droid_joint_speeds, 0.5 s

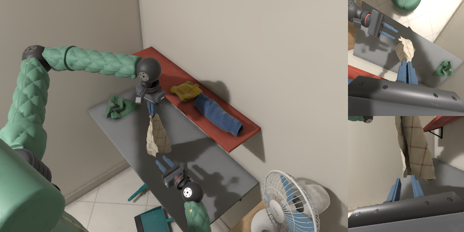R joints 29 18 -58 111 -91 36 -50, 551 259 163, -7 100 -7, 100 7 0, 28. L joints 100 72 -87 129 99 -97 76, 575 350 386, 0 0 -100, -31 95 0, 2. Torso joints 747. Base. Camera 208 -331 1164, 39 57 -72, 82 -57 0

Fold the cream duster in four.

[0.02, -0.08, -0.05, -0.04, -0.09, -0.03, 0.06, 0.75, 0.00, 0.00, 0.00, 0.00, 0.00, 0.00, 0.00, 0.98, 0.000, 0.000, 0.000, 0.000]
